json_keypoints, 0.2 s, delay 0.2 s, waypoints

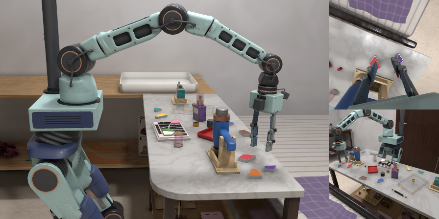R 671 -113 77, -1 -1 -100, 59 -81 0, 49. Base. Camera 224 -1266 537, 8 96 -28, 100 -8 2
{"arm": {"points": [672.6, -111.6, 197.3, 650.4, -84.8, 77.3, 691.5, -140.6, 77.3]}, "base": [0.0, 0.0, 0.000]}

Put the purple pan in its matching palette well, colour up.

{"arm": {"points": [684.8, -166.5, 171.3, 656.5, -147.4, 51.1, 712.1, -188.6, 51.4]}, "base": [-0.5, 0.3, 0.000]}
